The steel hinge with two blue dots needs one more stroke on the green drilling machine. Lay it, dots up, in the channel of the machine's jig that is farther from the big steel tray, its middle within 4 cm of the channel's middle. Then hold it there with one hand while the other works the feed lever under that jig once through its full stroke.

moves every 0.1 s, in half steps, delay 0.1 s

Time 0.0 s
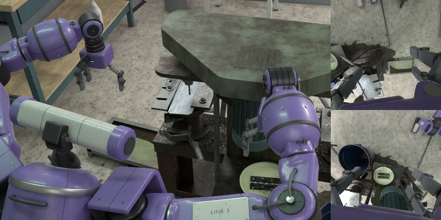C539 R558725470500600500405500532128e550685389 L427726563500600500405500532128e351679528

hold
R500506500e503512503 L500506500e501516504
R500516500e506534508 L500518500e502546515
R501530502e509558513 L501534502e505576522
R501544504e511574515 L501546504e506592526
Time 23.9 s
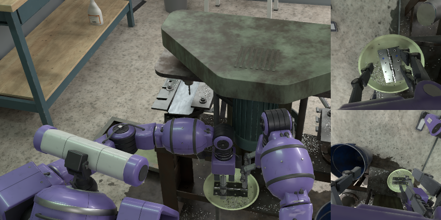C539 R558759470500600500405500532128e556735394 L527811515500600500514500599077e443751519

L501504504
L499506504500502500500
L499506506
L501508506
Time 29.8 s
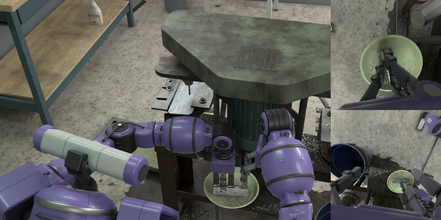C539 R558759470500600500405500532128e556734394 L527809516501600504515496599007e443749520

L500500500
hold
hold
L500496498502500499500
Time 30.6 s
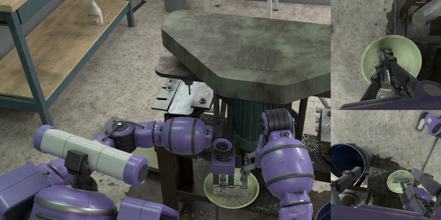C539 R558759470500600500405500532128e556734394 L527808515501600508515491598007e443748520

L498490491508500500500
L499494496
L500496498502500499500
hold
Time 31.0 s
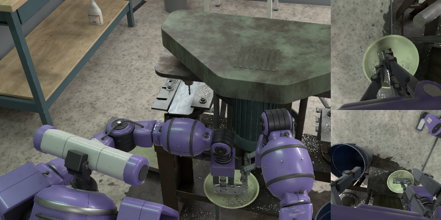C539 R558759470500600500405500532128e556734394 L527806513502599515515485598007e443746520

hold
hold
hold
hold
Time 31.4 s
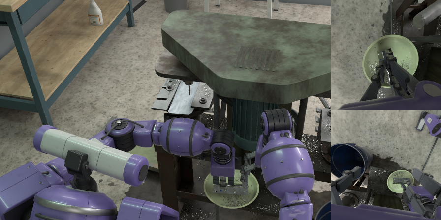C539 R558759470500600500405500532128e556734394 L527806513503599515515484598007e443746520

L498498500
L495488497500496500500
L489474493500490498500
L479452486501482496500
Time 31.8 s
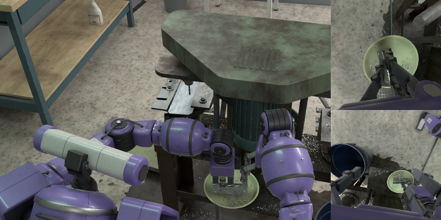C539 R558759470500600500405500532128e556734394 L527805513502599515514485598007e442746520

L467436482499476496500
L458424479497470495500e471462524
L455422483495468495500
L455432489487470495500
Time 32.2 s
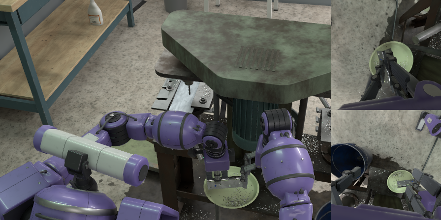C539 R558759470500600500405500532128e556734394 L521794510503599516499484599007e438740525

L453450497481472495500
L453466505475476494500
L456472512471478493500
L458476520471478493500
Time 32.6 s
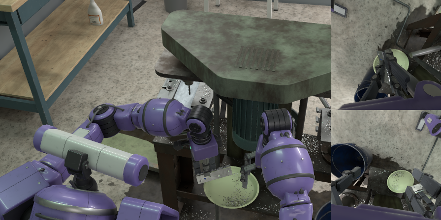C539 R558759470500600500405500532128e556734394 L510780508506600505475497597007e428738532

L458478529473476491500
L457480539478472490500e428518534
R500502502 L459482550480470489500e426512531
R499510506501502502500e498494493 L461482558483470487500
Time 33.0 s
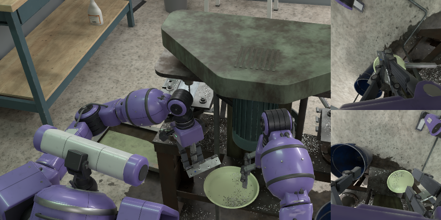C539 R558759470500600500405500532128e556734394 L501775514514598487458518589007e414743539

R499524514505506505460e496492484 L460482562484470488500
R500544525512512509460 L460482562484468488500
R499564537517518513460 L460482562484468488500
R499578547521520515500 L460484562486468488500
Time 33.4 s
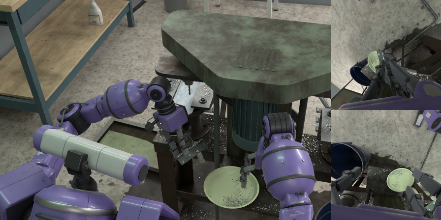C539 R557764473496600504407495536128e555734392 L492772527528594480441533574007e397746544

R498582551523522516460 L460482562486468488500
R499572547524526518460 L460482562484468488500
R500556543522526520460 L461482565484468488500
R503538540519526521460 L461482565486470488500
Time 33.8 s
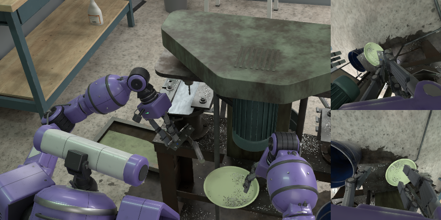C539 R557781483486597521416477549088e555737389 L483768541542588478429547553007e382749546

R503522538517528523460 L464484563486470488500
R504514534517528523465e498502493 L473488568488474489500
R504516536515528522500e499504496 L485490570492480492500
R503528540515526522500e500512498 L500496574495486495500
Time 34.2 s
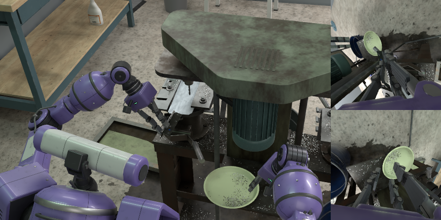C539 R557787492476590536433457561027e554739387 L475764555554582480425558531007e370752545

R501542548517526523500e501512502 L516500578499492498500
R497558553518526521500 L525504580
R494566558518522519500 L528506579
R487556561515518516500 L525506572
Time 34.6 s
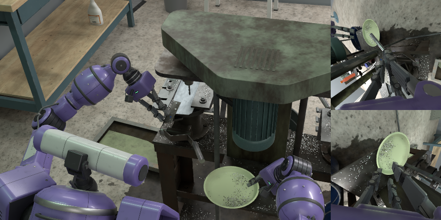C539 R557796502470580551454441566025e555741388 L477764572557580480424560525007e376750546

R481544561510514511500 L522508563
R478528556 L516510545
R478514546504502501500 L511510530
R484506533 L508506516
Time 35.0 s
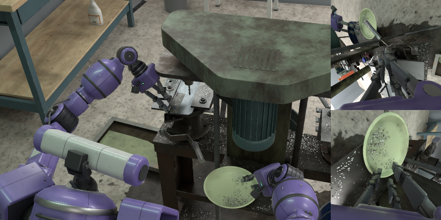C539 R554807515469574560467433566025e557740397 L482766586557580480424560524007e388747546

R488502522 L504504507
L501502502500500500500
R497500503 Le496496499
L500502500
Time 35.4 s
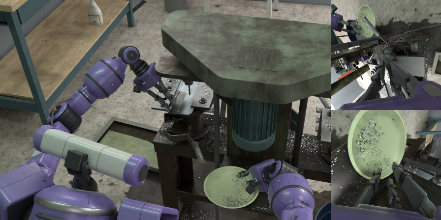C539 R551807520469573561467432565025e558737402 L483767588557580481424560525007e390746545

R500500500
L500502500500500500519
R506504499
R511508499
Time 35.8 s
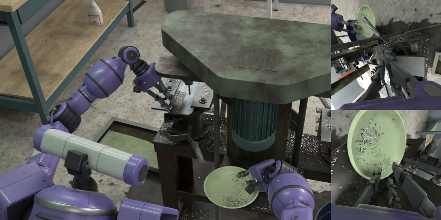C539 R551807520469573561467432565025e558738403 L483767588557580481424560525007e389746545

R516516500 L500502500
R520520501
R529516501e502490519
R538510503e502490519
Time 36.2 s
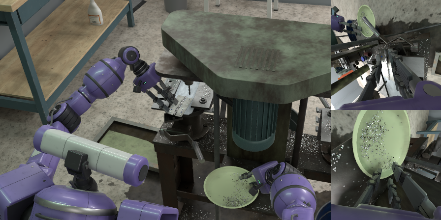C539 R554810520469573561467432565025e558738404 L483767588557580481424560525026e389746545

R545506503e502492519 L498498500
R549504504e502494523 L498496501
R550502504e502492525 L495494503
R550500506e502494525 L493494502
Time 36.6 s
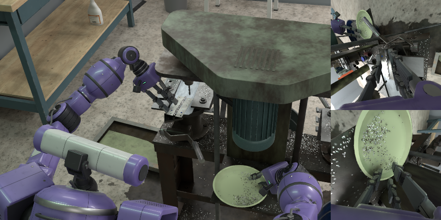C539 R563812520469573561467432565025e558736408 L482767588557580481424560525026e389746545

R546500505e502496525
R544500505e503504521
R547500503e505522514
R549500504e506544508
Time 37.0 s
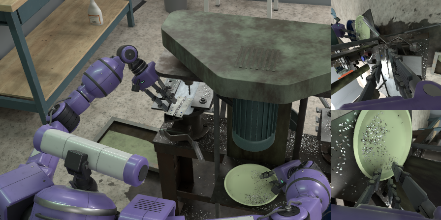C539 R574812521469573561467431565025e559735413 L481766589557580481424560525026e389745545

R547502503e506554508
R542502504
R526496502
R508486502
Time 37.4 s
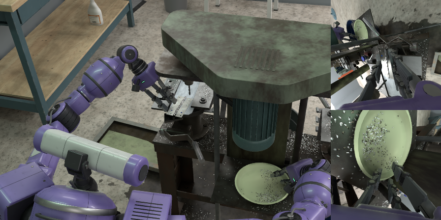C539 R583812522468573561467431565025e560745415 L482766589557580481424560525026e389745545

R496480501
R490480500
R492488500e499492494
hold
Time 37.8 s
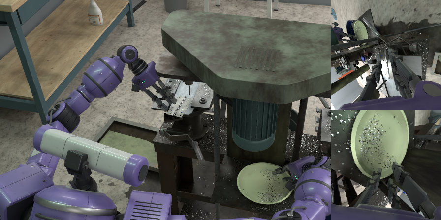C539 R584808522469573561467432565025e560743415 L482766589557580481424560525026e389745545

hold
R500500500
hold
hold
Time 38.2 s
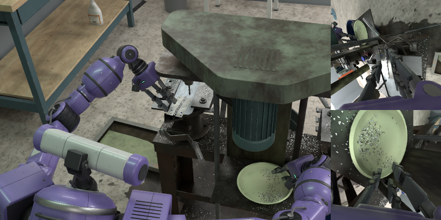C539 R583808522469573561467432565025e560743415 L482766589557580481424560525026e389745545

hold
hold
hold
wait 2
R500490492502500499500e498492485 L500498500500500500474e500502500
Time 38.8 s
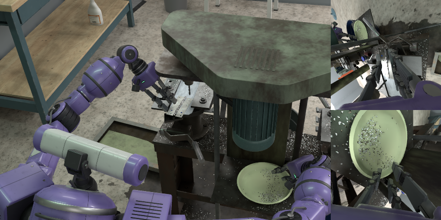C539 R583808522469573561467432565025e560743415 L482766589557580481424560525026e389745545

R500482484507500496530e497492468 Le501496502
R500474475512500495500e495504452 L500496500e498496500
R499468469514500493500e493526438 Le502498500
R502464466514500493500
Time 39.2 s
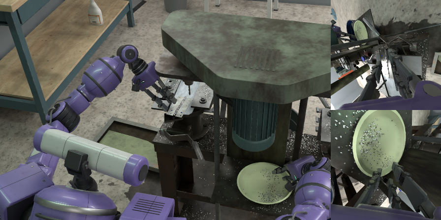C539 R583804519471571564465429562025e559742409 L481766589557580481424560525021e389745545

R497460460517498490500 L500498498
R492456451518494484500 L500500500500502500500
R484462447516490477500 L503508503500506500500
R474476454509486471500 L509524504500512500500
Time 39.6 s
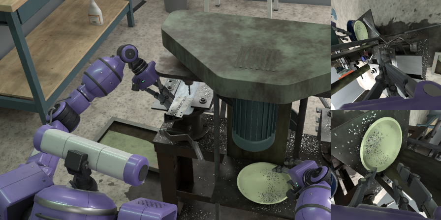C539 R583796510476565572457426552055e556751392 L482766589557580481424560525000e389745545

R466490461504484468500 L511534507500514500500
R464498464500482467500 L509534506500512500500
R462500464500480467500 L505526503500508500500
R461500466497480468500e481496460 L502520500
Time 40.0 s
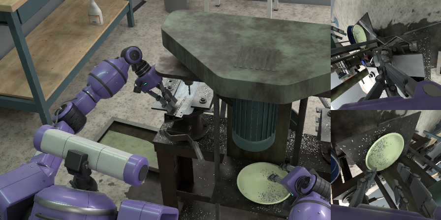C539 R576792500484567573436437543055e551754379 L483772590555580475427560532000e395745545

R461502466497482468500e478494455 L501512504502498500500
R461502466498482467500e476498455 L503508511502496500500
R464502464498482467500e475502459 L507508520500492502500
R463502466497480468500e476500463 L511508530500490502500
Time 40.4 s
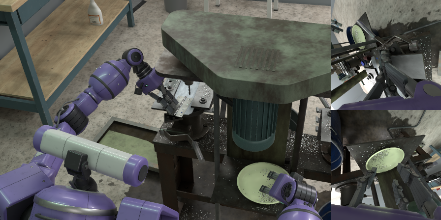C539 R569792493490570571419454535055e546754369 L484774590555580475428561533000e397746544

R458500477497480468500e481496470 L513508532500490502500
R450498494497482468500e488488481 L513508532501488502500
R440496516496482468500 L510508527502490500500
R430492540494480468500 L507508522502492500500
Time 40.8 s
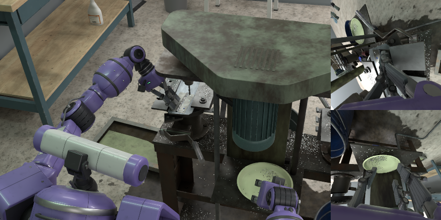C539 R559792487500573569404480521055e542752363 L487774596557580479425560527000e404742543

R422490559491480469500 L504508516
R418488566491482469500
R415488570491482469500 L501508504500498502500
R414488572491482469500
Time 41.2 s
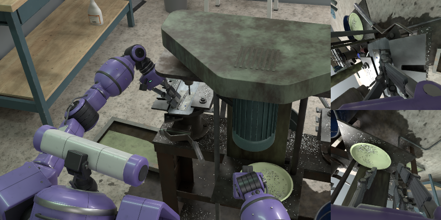C539 R542790498509575565400505507055e550745375 L488774599557580481425561525000e407740542

R416486572491482469500
R416486572492480467500
R414486572492480467500
R417488570491482469500
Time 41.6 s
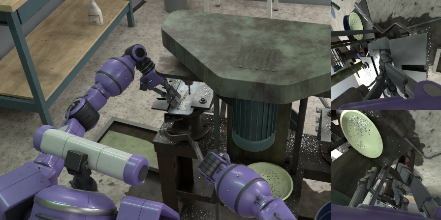C539 R524787514519576562405529493055e557731405 L488774599557580481424560525000e408740541

R425492568493482471500
R439502565494484476500e462452629
R459514556496488483500
R480524547498494491500
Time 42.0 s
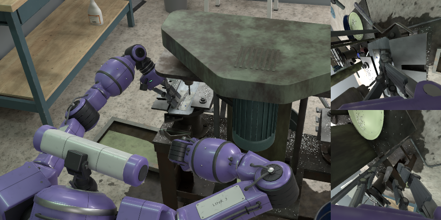C539 R508785528528574561415549479055e551717437 L488774600557580481424561525000e408740541

R498524533499496496500
R505520520
R506512510
hold
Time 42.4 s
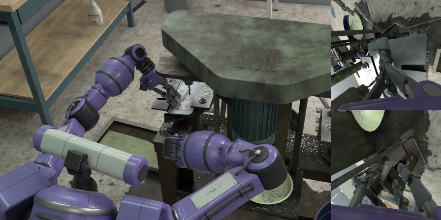C539 R505790536530574561419553476055e547715447 L488774600557580481424561525000e408740541

hold
R500500500
hold
R501504504
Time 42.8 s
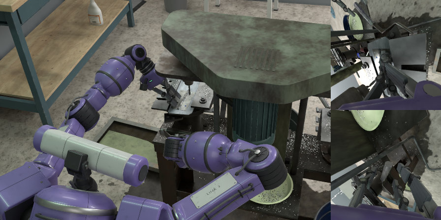C539 R506790536529574561419553475055e548715447 L488774600557580481424561525000e408740541

R504510509500500498500
R507518514501500496500
R510524519501500494500
R510524519501500494500
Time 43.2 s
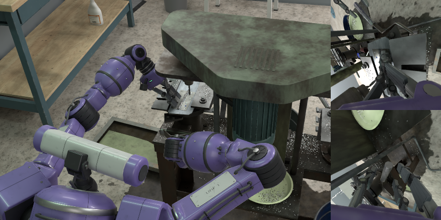C539 R506792538530573561419554476055e547716449 L488774600557580481424561525000e408740541

R509518515501498496500
R506512508
hold
hold
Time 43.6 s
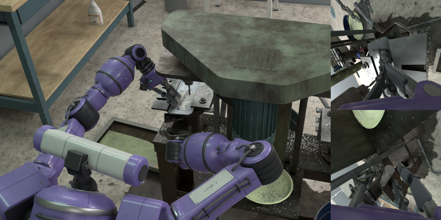C539 R508796541532572562421556475055e546716452 L488774600557580481424561525000e408740541

R500500502500500498460
R500500502500500498460
R500500500500500500460
R500500500
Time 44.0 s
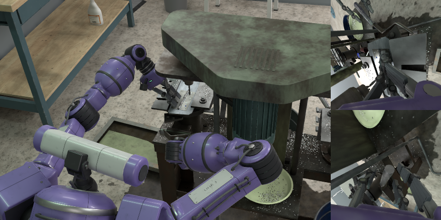C539 R508796541533571562422557476055e545716453 L488774600557580481424561525000e408740541

R500500500500500500460
R500500502500500500465
hold
hold
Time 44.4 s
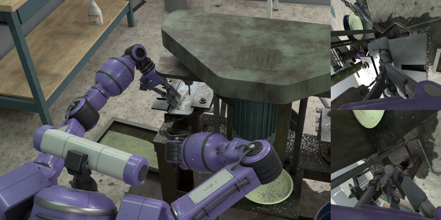C539 R508796541532571562422557475020e545716453 L488774600557580481424561525000e408740541

hold
hold
hold
R500506498504502499500
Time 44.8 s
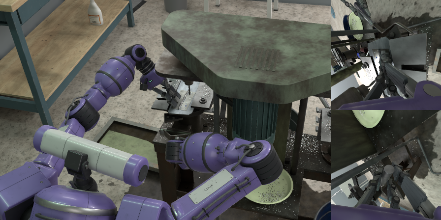C539 R508796541532572562422557475020e546716453 L488774600557580481424561525000e408740541

R500514498509502496500
R499526494516502496500 L500506502
R498538491517504496500 L500504502
R498546491520504495500 L500504502
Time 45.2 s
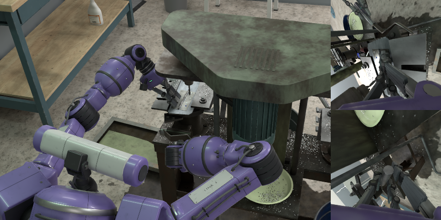C539 R508798541533566567423561479021e546718453 L488774600557580481424561525000e408739541

R499548494518502494500 L500504502
R501548496518502494500e495540530 L500504502
R500548498516502496500 L500504502
R500544500509502498500
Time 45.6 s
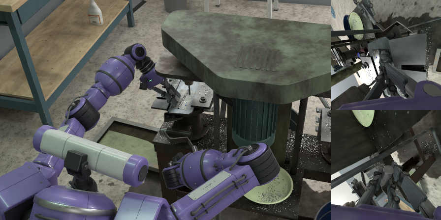C539 R507804540536554576426566488021e545724458 L488773600557580481424560525000e408739541

R502538500
R501534502498502501500 L500508502
R501536502
R501534502
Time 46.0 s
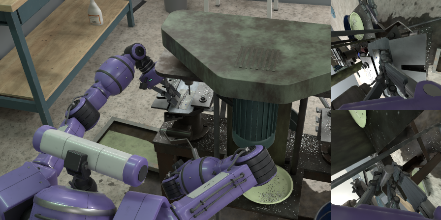C539 R507809539538546581427569495020e544729461 L488772599557580481424560525000e408739541

R501534502
hold
hold
hold
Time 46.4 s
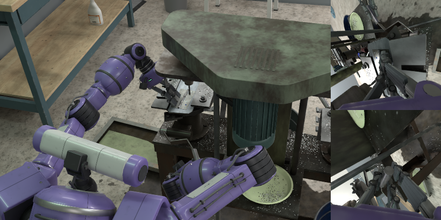C539 R508810540538545581427569495020e544729462 L488772599557580481424560525000e408739541

hold
R496520499
R497510497
R497496497487502503500
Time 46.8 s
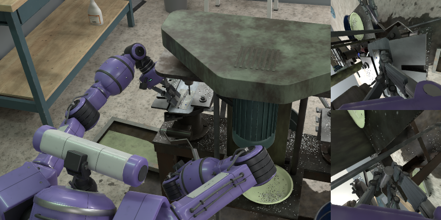C539 R508809540538546580428569495020e544729462 L488772599557580481424560525000e408739541

R499482498483502504500 L499512504
R498472500480502507500 L500512502
R498468501477502509500 L500512502
R499468504477502509500 L500512502
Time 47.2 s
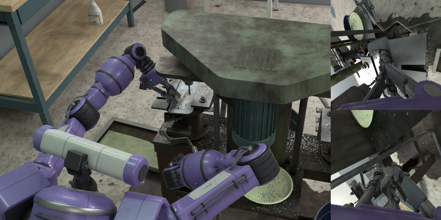C539 R508804540536556574426566486020e545723457 L488773599557580481424560525000e408739541

R499472504479502509500 L500512502
R499478504486504507500
R498486501490504506500
hold
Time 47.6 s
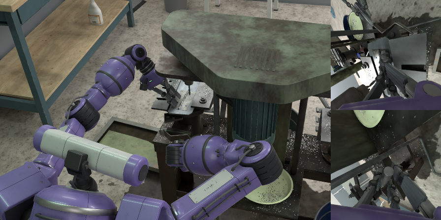C539 R508797541533570563423558475020e546717453 L488774600557580481424560525000e408739541

R498494500
hold
hold
R498494500502502500540
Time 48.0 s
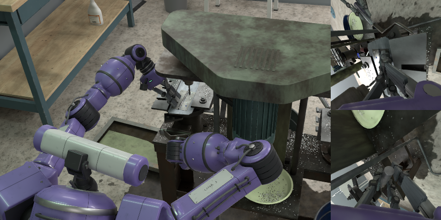C539 R508797541532572561421556474020e545716453 L488774600557580481424561525000e408739541

hold
hold
hold
hold
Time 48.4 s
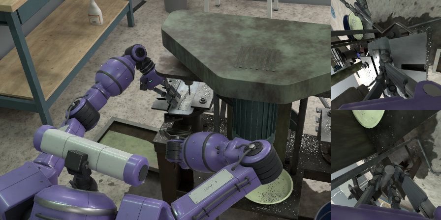C539 R508796542532572562421556475029e545716453 L488774600557580481424561525000e408739541

R500502500
hold
hold
L498504500
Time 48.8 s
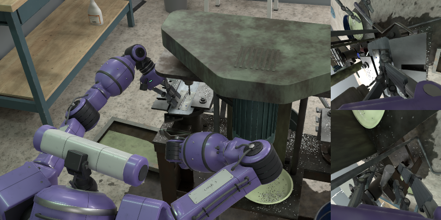C539 R508796541532572562421557476060e545716453 L488774600557580481424561525000e408739541

R500500500 L498494500
R499496496 L494484501500500500540
R493486486 L479474495500500500540
R487474478 L458470488500500500540
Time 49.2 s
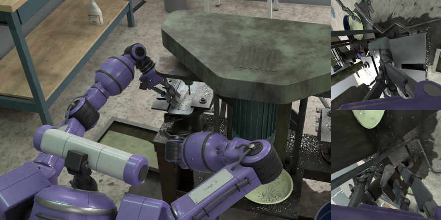C539 R508796541532572562421556476060e545716453 L487772600557580481424560525000e407739541

R481462469 L437472478500500500540
R479454460 L422474473500500500540
R478452457 L417476469498500500540e390518510
R480456462 L421476470498500500540
